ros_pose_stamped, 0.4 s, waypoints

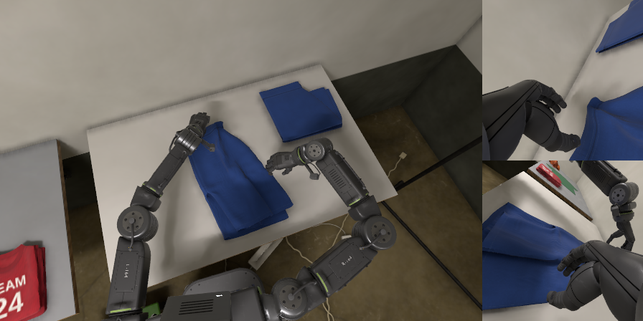R 468 -336 105, -2 9 -100, 29 95 8, 33, tips 13 16 104, 18 62 105, 4 62 105, -11 63 102, -23 64 91. L 719 -118 112, 27 -5 -96, -84 48 -26, 44, tips 12 -11 105, 17 -68 105, 4 -68 105, -10 -68 102, -23 -69 92. Base. Camera 145 -97 1080, 38 -11 -92, -27 -96 1
right_pose: {position: {x: 0.4681, y: -0.3355, z: 0.1051}, orientation: {x: -0.147, y: -0.988, z: -0.044, w: 0.014}}
right_gripper: {position: 0.0333}
right_thumb: {thumb_x: 0.0126, thumb_y: 0.0165, thumb_z: 0.1044}
right_index: {index_x: 0.0177, index_y: 0.0623, index_z: 0.1051}
right_middle: {middle_x: 0.0036, middle_y: 0.0624, middle_z: 0.1053}
right_ring: {ring_x: -0.0105, ring_y: 0.0629, ring_z: 0.1020}
right_little: {little_x: -0.0234, little_y: 0.0644, little_z: 0.0914}
left_pose: {position: {x: 0.7192, y: -0.1183, z: 0.1121}, orientation: {x: -0.502, y: 0.854, z: -0.092, w: 0.102}}
left_gripper: {position: 0.0445}
left_thumb: {thumb_x: 0.0122, thumb_y: -0.0108, thumb_z: 0.1048}
left_index: {index_x: 0.0174, index_y: -0.0677, index_z: 0.1052}
left_middle: {middle_x: 0.0035, middle_y: -0.0681, middle_z: 0.1052}
left_ring: {ring_x: -0.0104, ring_y: -0.0678, ring_z: 0.1021}
left_little: {little_x: -0.0232, little_y: -0.0694, little_z: 0.0917}
base: {forward: 0.0000, left: 0.0000, turn_left: 0.000}

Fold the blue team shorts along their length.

right_pose: {position: {x: 0.3899, y: -0.3537, z: 0.0785}, orientation: {x: -0.036, y: -0.999, z: -0.019, w: 0.035}}
right_gripper: {position: 0.0332}
right_thumb: {thumb_x: 0.0127, thumb_y: 0.0158, thumb_z: 0.1044}
right_index: {index_x: 0.0176, index_y: 0.0627, index_z: 0.1051}
right_middle: {middle_x: 0.0036, middle_y: 0.0629, middle_z: 0.1053}
right_ring: {ring_x: -0.0105, ring_y: 0.0630, ring_z: 0.1020}
right_little: {little_x: -0.0234, little_y: 0.0646, little_z: 0.0914}
left_pose: {position: {x: 0.7165, y: -0.1307, z: 0.1124}, orientation: {x: -0.474, y: 0.871, z: -0.081, w: 0.102}}
left_thumb: {thumb_x: 0.0123, thumb_y: -0.0105, thumb_z: 0.1048}
left_index: {index_x: 0.0174, index_y: -0.0679, index_z: 0.1052}
left_ring: {ring_x: -0.0103, ring_y: -0.0680, ring_z: 0.1021}
left_little: {little_x: -0.0232, little_y: -0.0695, little_z: 0.0917}
base: {forward: 0.0001, left: 0.0001, turn_left: 0.000}
